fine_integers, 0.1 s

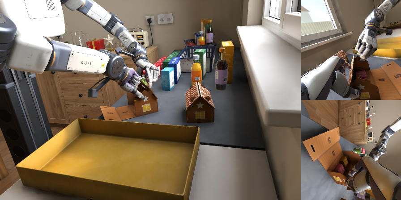R 437 16 80, 54 37 -76, -56 83 0, 0, tips 16 32 124, 19 43 123, 7 45 63, -10 43 56, -22 42 51. L 427 108 76, 2 -52 -85, -72 58 -37, 48, tips 15 -1 125, 15 -86 126, 6 -44 66, -10 -42 59, -22 -40 54. Base. Camera 678 -716 369, -25 89 -38, 97 23 -9
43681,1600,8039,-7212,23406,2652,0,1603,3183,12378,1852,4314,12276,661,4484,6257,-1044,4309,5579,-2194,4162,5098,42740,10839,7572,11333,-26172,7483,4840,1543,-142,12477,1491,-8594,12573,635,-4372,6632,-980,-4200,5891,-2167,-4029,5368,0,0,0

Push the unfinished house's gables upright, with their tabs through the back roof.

43597,1531,7305,-7244,23517,2649,0,2235,4945,11820,2018,3042,11607,663,4491,6256,-1021,4256,5586,-2152,4157,5094,42536,10602,7291,11322,-26156,7472,4598,1525,-393,12474,1500,-8685,12576,635,-4372,6892,-981,-4102,6005,-2067,-4029,5519,-3,3,-2
